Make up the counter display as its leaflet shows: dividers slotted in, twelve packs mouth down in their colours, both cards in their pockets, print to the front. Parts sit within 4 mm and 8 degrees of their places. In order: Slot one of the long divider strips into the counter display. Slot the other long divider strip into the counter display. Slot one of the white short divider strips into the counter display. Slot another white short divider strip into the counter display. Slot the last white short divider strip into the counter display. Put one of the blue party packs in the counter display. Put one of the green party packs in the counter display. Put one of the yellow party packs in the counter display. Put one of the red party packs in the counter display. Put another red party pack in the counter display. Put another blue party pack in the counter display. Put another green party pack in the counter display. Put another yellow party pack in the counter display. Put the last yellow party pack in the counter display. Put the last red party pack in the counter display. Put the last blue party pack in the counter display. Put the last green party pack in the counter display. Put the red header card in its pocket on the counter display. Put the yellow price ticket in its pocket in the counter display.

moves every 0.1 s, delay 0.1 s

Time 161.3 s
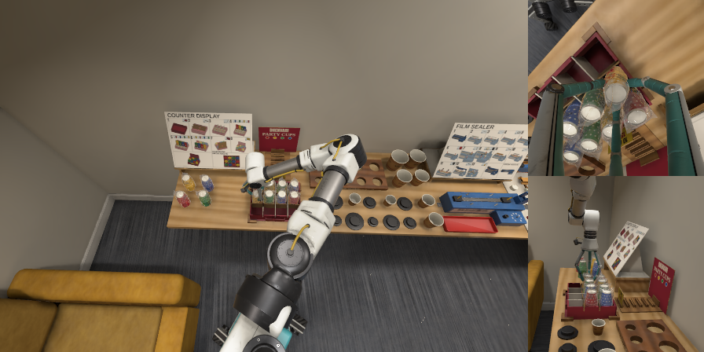C559 R494780388500600501467499594040t500473699i524513699m478513699e568658364 E441560

Rt500506498i489495497m510494497
R500499498t500502499i496498499m503498499
Rt500499500i501500500m499500500
R500498498t500499500i501500500m499501500
Rt500498500i502501500m499501500
Rt500498500i502501500m498501500
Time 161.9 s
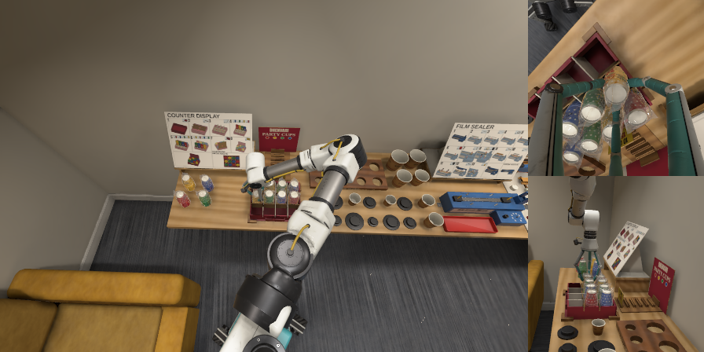C559 R494780388500600501467499594045t500471699i525514699m476514699e568658364 E441560

Rt500494500i505503500m495503500
Rt500492500i506504500m493504500
hold
hold
R500497499m498501500
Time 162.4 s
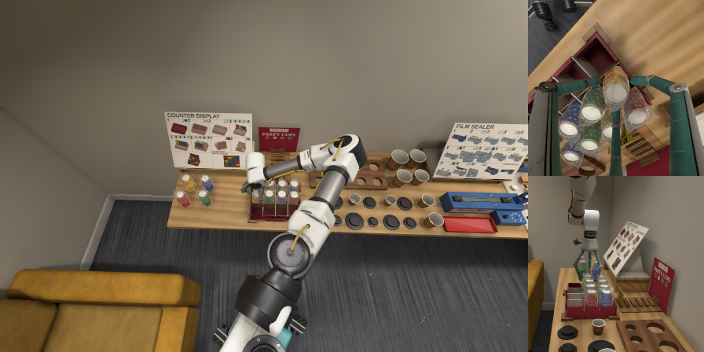C559 R494780388500600501467499594060t500463699i531518699m469518699e568658364 E441560

R500489498i501500500
R499478499
R492465500
R483460503
R466468507
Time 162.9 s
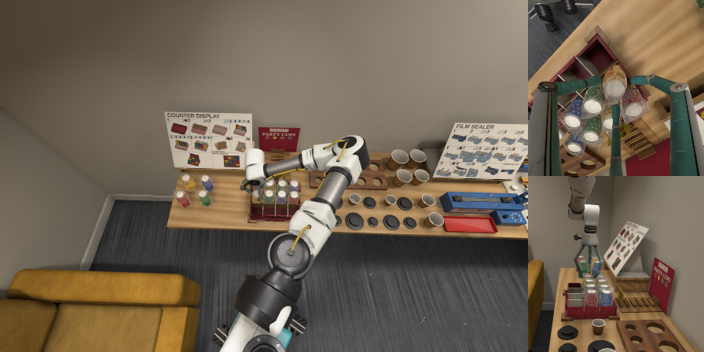C559 R492772388500600501467499594062t500463699i532518699m468519699e570657362 E441560

R451482511
R440493513
R436498514
R436500514
R437500514
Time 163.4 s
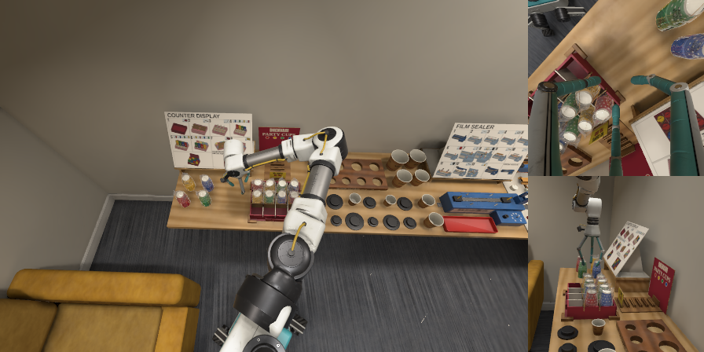C559 R468766394501600501467500594062t500463699i532518699m468519699e550657373 E441560

R438499514500500501500
R438499514e438499513
R438499514
R437499514
R437499514
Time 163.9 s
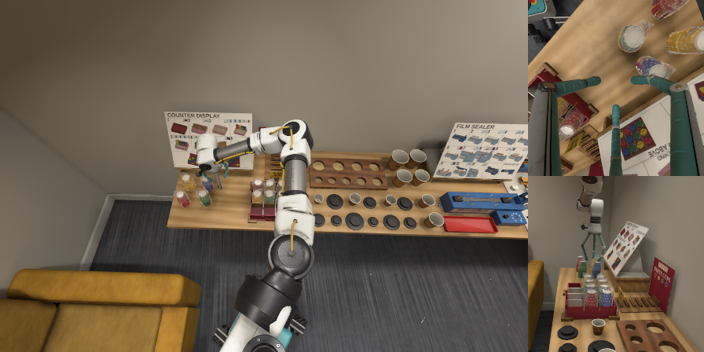C559 R444766400500600500467500594062t500463699i532518699m468519699e528657377 E441560

R438500514
R438499514
R438499513e431509489
R439499513e430509484
R443499512
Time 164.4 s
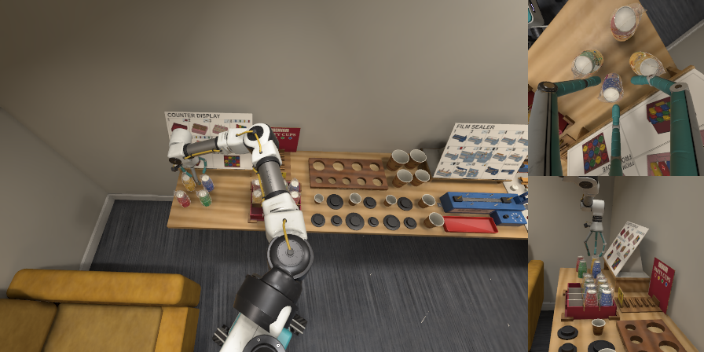C559 R417767406500600500467500594062t500463699i532518699m468519699e500660376 E441560

R455502509
R469504506
R485504503
hold
hold
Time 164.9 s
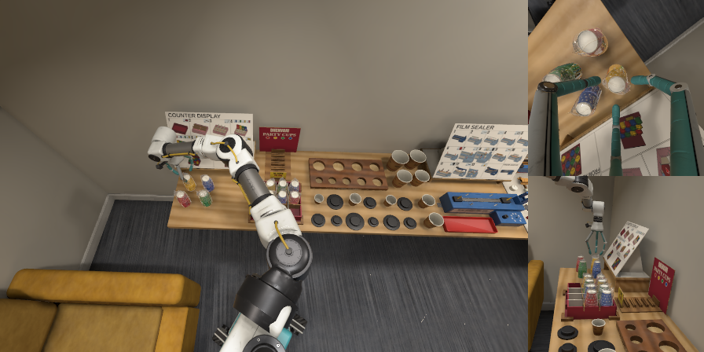C559 R402769410500600500467500594062t500463699i532518699m468519699e479665369 E441560

R501498498500500500500
hold
hold
R501498498
hold
hold
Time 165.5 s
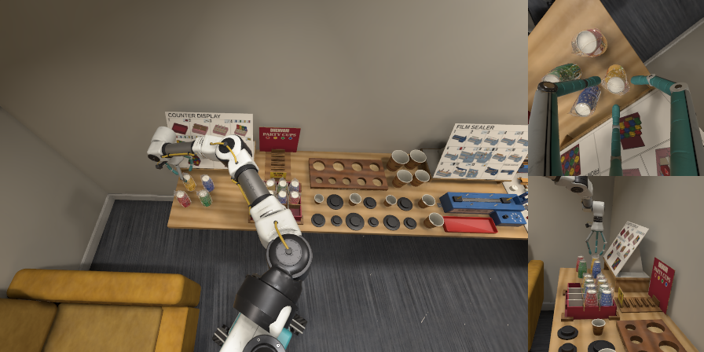C559 R401769410500600500467500594062t500463699i532518699m468519699e479665368 E441560

hold
R502497499
hold
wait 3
R501505498
R501513498
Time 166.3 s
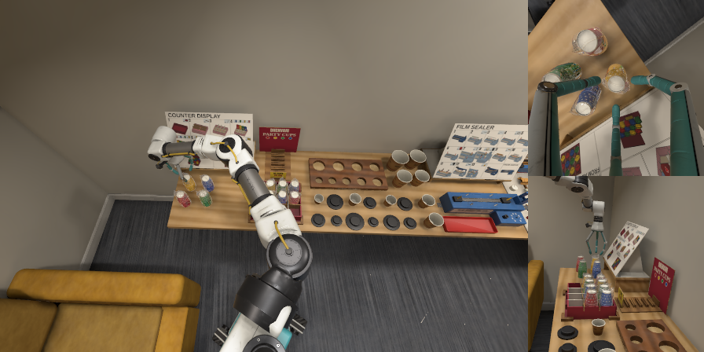C559 R402769410500600500467500594062t500463699i532518699m468519699e479665368 E441560

R501522497
R501526497
R501524498
R502519498
R501510499
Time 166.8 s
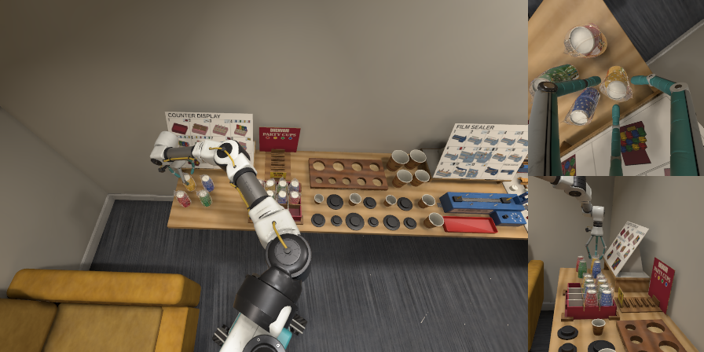C559 R402778410500600500467500594062t500463699i532518699m468519699e476671366 E441560

hold
hold
hold
hold
Rt500504500i495498500m504497500
Rt500510500i491495500m509495500
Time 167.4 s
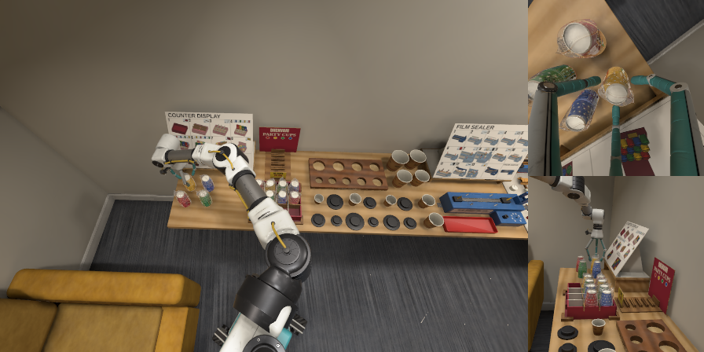C559 R402781410500600500467500594060t500463699i532518699m468518699e475672365 E441560

Rt500511500i490494500m510494500
Rt500511500i491495500m509495500
Rt500502500i496497499m504498499
Rt500505498i491495497m509495497
Rt500508497i486492495m514492495
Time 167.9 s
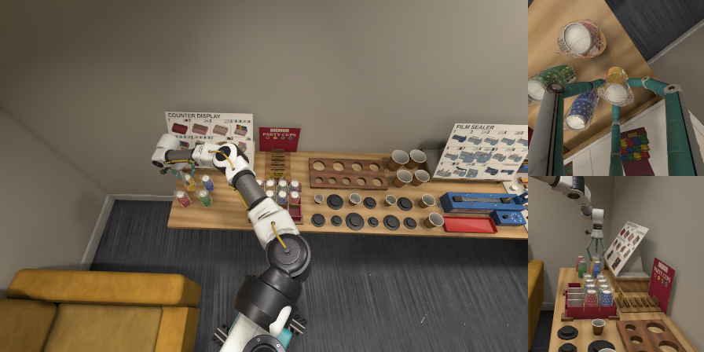C559 R402781410500600500467500594042t500473699i524514700m476514700e475672365 E441560

Rm513493496
R501492497
R501480497e503488503
R501464498
R501448498
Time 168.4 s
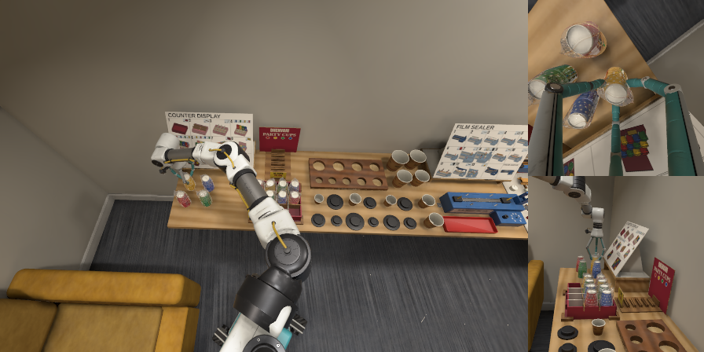C559 R402777410500600500467500594040t500473698i523513699m477513699e476671366 E441560

R503438498
R505432497
R516438494e527469513
R531449490
R547466485499500499500
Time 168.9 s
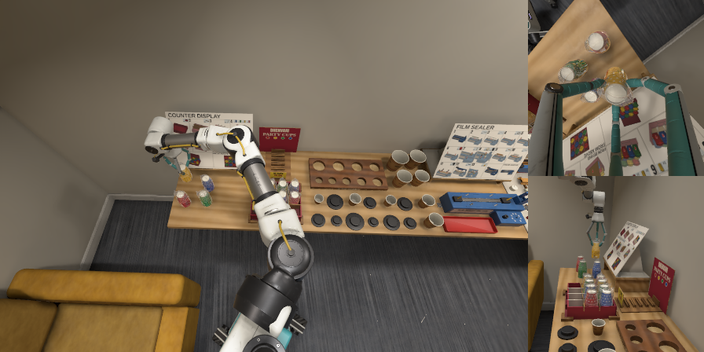C559 R404752409500600500467499594040t500473698i523513699m477513699e485657372 E441560

R558481483498500499500e561487514
R563492481e562494511
R564498481498500498500e563496506
R563499480498500498500e560499503
R563499480498500498500
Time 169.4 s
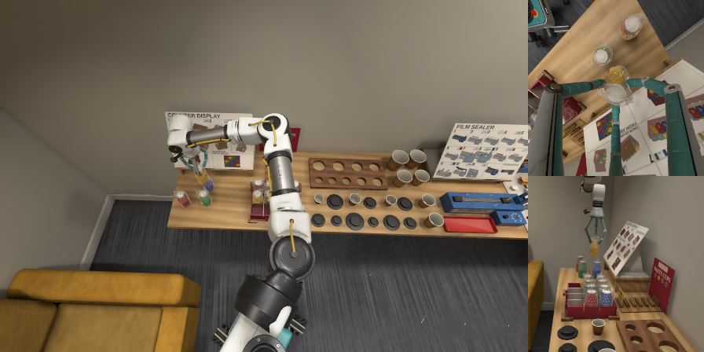C559 R429746403501600499467501594040t500473698i523513699m477513699e512650378 E441560

R563498480498500498500
R564499480498500498500
R564499481498500498500
R564499481
R564499481498500498500
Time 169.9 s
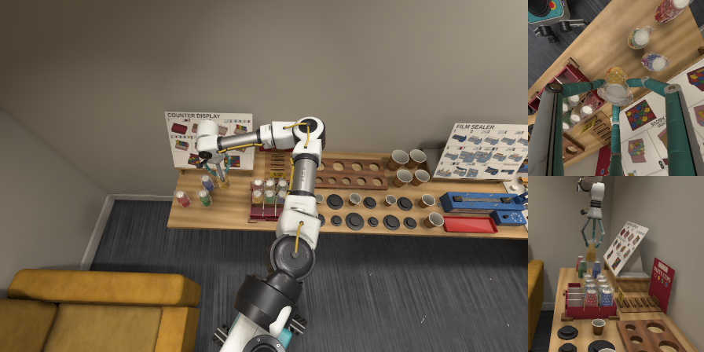C559 R459746394503600497467504594040t500473698i523513699m477513699e544653375 E441560

R564499480
R564499481498500498500
R563499481498500498500
R563499481498500498500e554510467
R563499481498500498500e554510464
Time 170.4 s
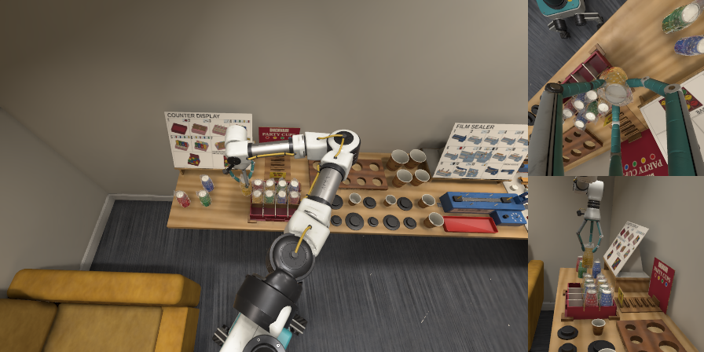C559 R486746387505600495467507594040t500473698i523513699m477513699e569656364 E441560

R563499480e552511460
R564499480498500498500e551510456
R564499480e546509454
R563499481498500498500e545506451
R563501481e540504450
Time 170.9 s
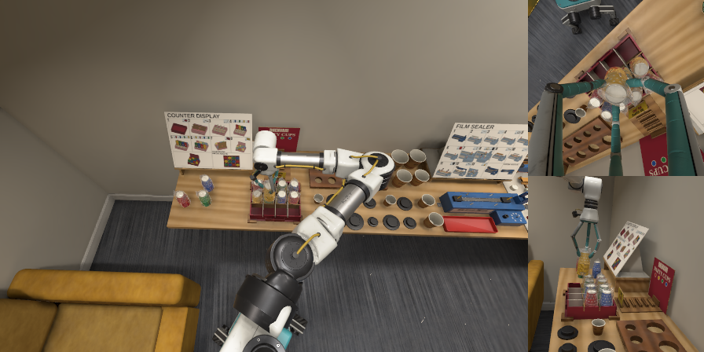C559 R510746380506600493467509594040t500473698i523513699m477513699e587660349 E441560

R563502481498500498500e537500449
R557508483499500498500e530499454
R547517485e522500462
R533528489
R519535494
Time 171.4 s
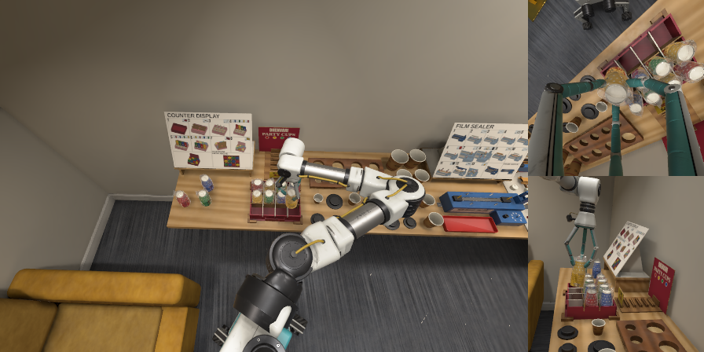C559 R536752373508599491467511594040t500473698i523513699m477513699e603661326 E441560

R509537497e498502503
R503533499500500499500i487494496m512493496e496503508
R500524499e496505507
R499512499e497503505
Re499501502
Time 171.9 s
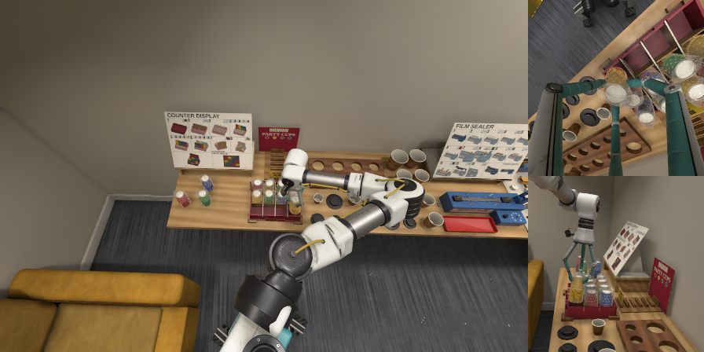C559 R539764373509599490467512594040t500473698i523513699m476513699e602662327 E441560

hold
hold
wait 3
R497500500
hold
R497500500
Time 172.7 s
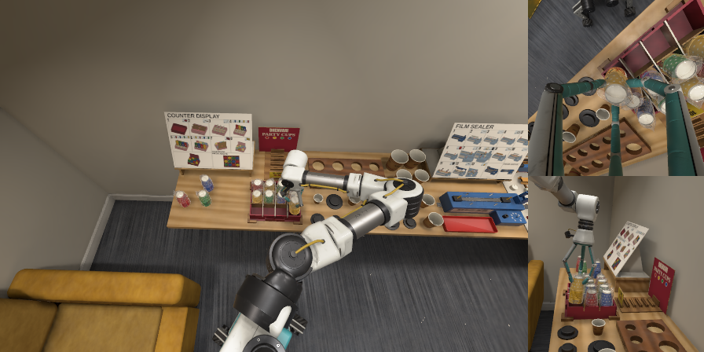C559 R538765373509599491467512594040t500473698i523513699m476513699e602662328 E441560

hold
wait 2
R499501499
R498504499
R496507501
R495509502501500500500i488494497m513494497
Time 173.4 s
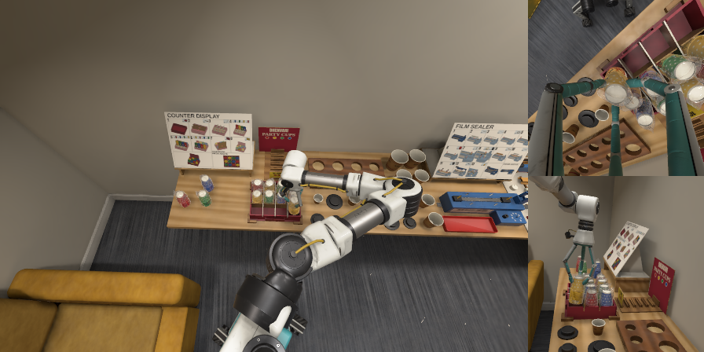C559 R538766373509599491467512594040t500473698i523513699m476513699e602662329 E441560

R499517499504500503500
R505526493507500506500e511506479
R509531489508500507500e513510473
R508530489508500507500
R504520493
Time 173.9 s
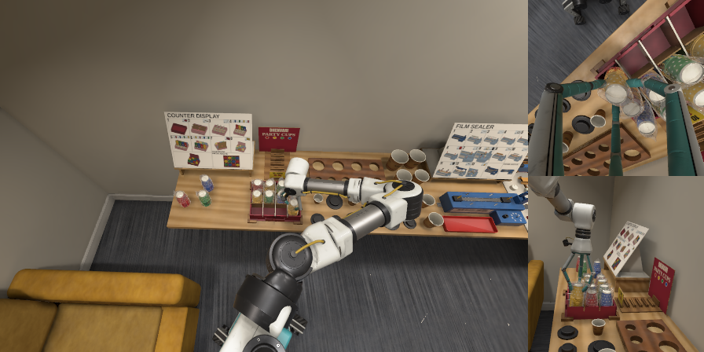C559 R539776372503600498467503594040t500474698i523513699m477513699e604664323 E441560

R501510497
R499502499
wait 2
Rt500504499i494497498m507497498
R499499499t500499500i500499500m500499500
Ri501500500m499500500
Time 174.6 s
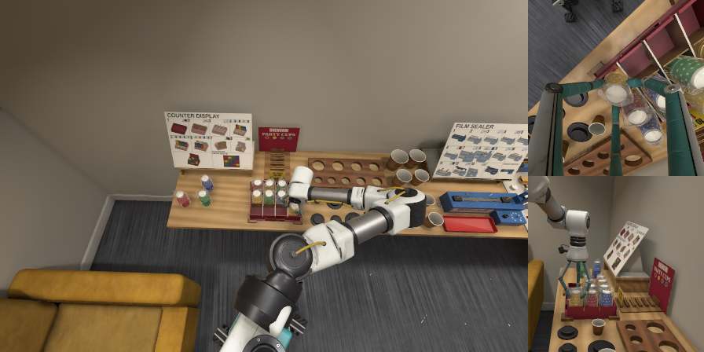C559 R539780371500600501467499594042t500473698i524513699m476513699e605665322 E441560

Rt500498500i501501500m499501500
Rt500498500i502501500m499501500
Rt500497500i502502500m498502500
R499499500t500493500i507504500m493504500
Rt500493501
Ri505503500
hold
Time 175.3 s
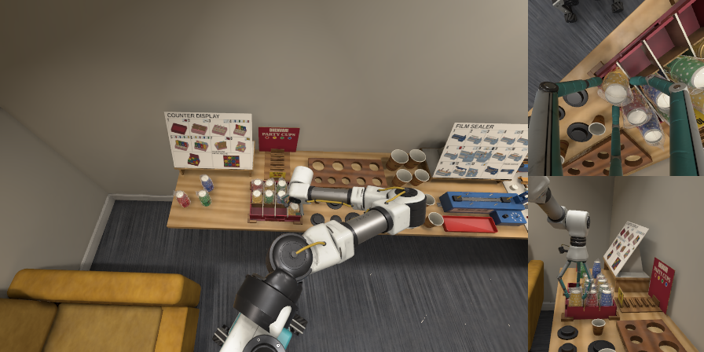C559 R539780371500600501467499594059t500464699i531518699m468518699e605665322 E441560

R499492499
R499481499
R493469499e502492497
R482461501t500499500m500501500e499496503
R464465503e491499520
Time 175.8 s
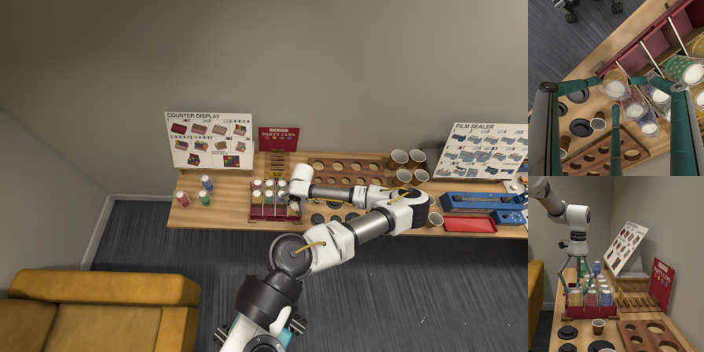C559 R538773371500600501467499594061t500463699i532518699m468518699e605663320 E441560

R447478505e480504540
R435491507e469505556
R429498508e460499565
R428499508e452489568
R429500507e445483567
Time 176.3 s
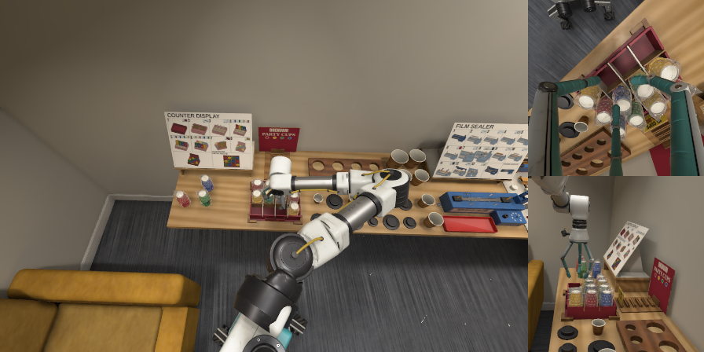C559 R515766374500600501467499594062t500462699i532518699m468519699e597663336 E441560

R429500506
R429500506
R428499506
R429499506
R430499506500500501500
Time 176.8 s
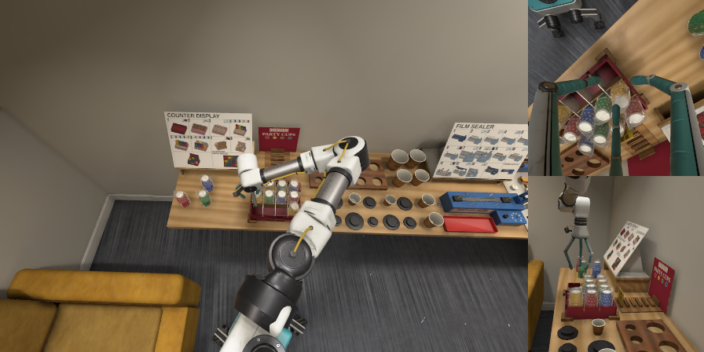C559 R485766377501600501467500594062t500462699i532518699m468519699e571658362 E441560

R430499506
R430499507e432491526
R430499506
R430499507
R430499506
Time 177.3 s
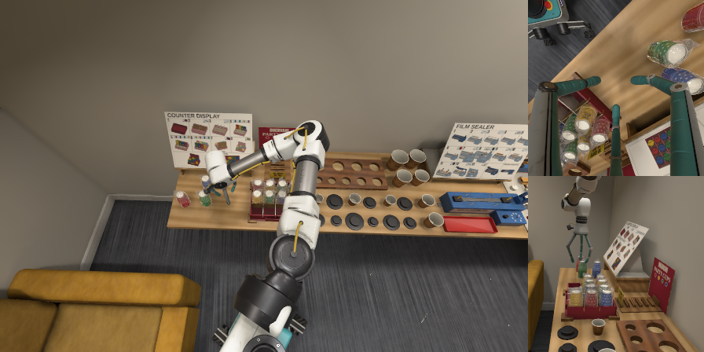C559 R454767380500600500467500594062t500462699i532518699m468519699e541655375 E441560

R431499506
R430498506e432499502
R431499506
R430498506
R431498506
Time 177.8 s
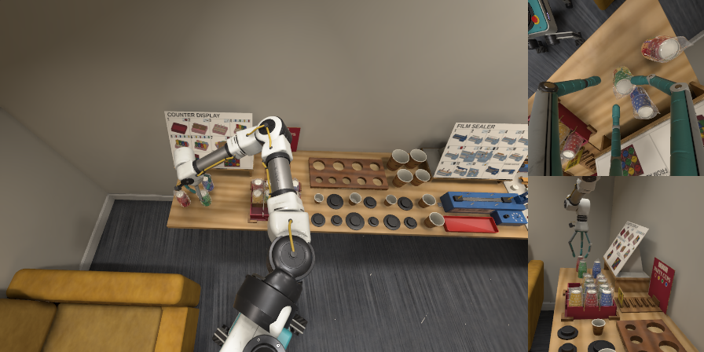C559 R425766383501600500467500594062t500462699i532518699m468519699e510653378 E441560

R432499505e434507484
R441501505500500501500
R455503503
R474505501
R488502500
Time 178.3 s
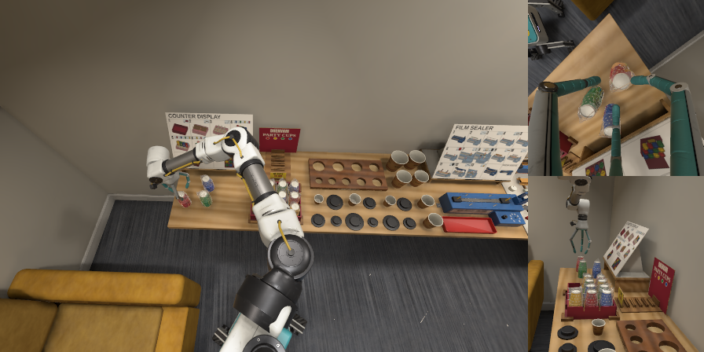C559 R399770386500600499467501594062t500462699i532518699m468519699e482659371 E441560

hold
hold
hold
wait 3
R502498498
hold
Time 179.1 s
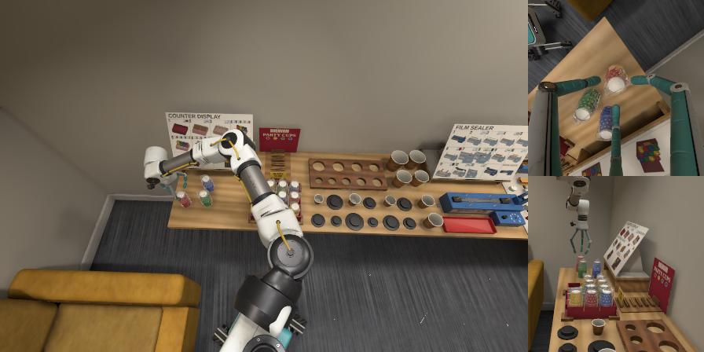C559 R398770386500600500467500594062t500462699i532518699m468519699e482660370 E441560

hold
hold
hold
R501506499
R501513499
R501522499
